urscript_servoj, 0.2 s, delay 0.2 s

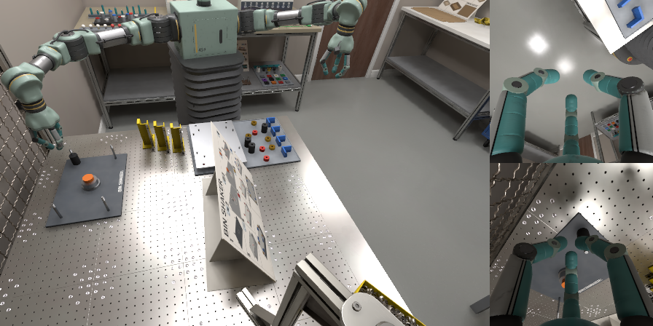R joints 92 76 -94 54 -123 107 32, 411 -695 108, 1 0 -100, -4 100 0, 14, tips 0 -15 147, 13 7 147, -13 7 147. L joints 110 45 -89 70 -135 139 -137, 556 364 296, 0 0 -100, -35 -94 0, 37, tips 0 27 146, 23 -13 147, -23 -13 146. Torso joints 323. Base. Camera 1354 -430 767, -64 34 -69, 42 91 6
servoj([1.6129, 1.3271, -1.6380, 0.9482, -2.1389, 1.8730, 0.5580]) # right
rq_move(230) # right
set_thumb([0.000, -0.015, 0.147]) # right
set_index([0.013, 0.007, 0.147]) # right
set_middle([-0.013, 0.007, 0.147]) # right
servoj([1.9129, 0.7880, -1.5558, 1.2197, -2.3522, 2.4231, -2.3976]) # left
rq_move(189) # left
set_thumb([0.000, 0.027, 0.146]) # left
set_index([0.023, -0.013, 0.147]) # left
set_middle([-0.023, -0.013, 0.146]) # left
set_torso([0.323])
set_base([0.000, 0.000, 0.0000])

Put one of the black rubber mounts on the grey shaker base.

servoj([1.4691, 1.3043, -1.5824, 0.8208, -2.0548, 1.7673, 0.9425]) # right
set_middle([-0.013, 0.008, 0.146]) # right
servoj([1.9134, 0.7872, -1.5571, 1.2179, -2.3521, 2.4241, -2.3991]) # left
rq_move(188) # left
set_index([0.022, -0.013, 0.146]) # left
set_base([0.000, 0.000, 0.0003])
